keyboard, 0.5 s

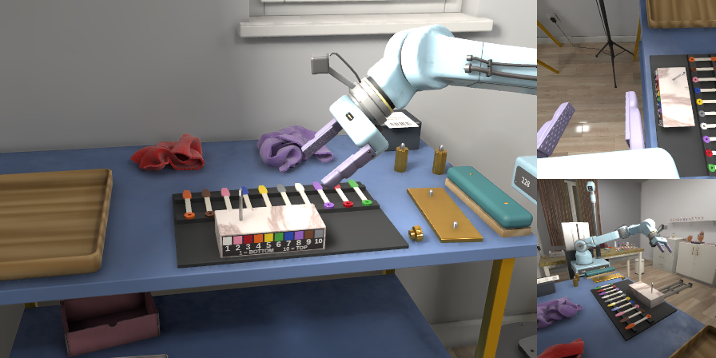R 65 306 791, -75 65 -10, -28 -18 94, 72. Camera 547, 0 41 91, 100 -1 0

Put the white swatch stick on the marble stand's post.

> f34
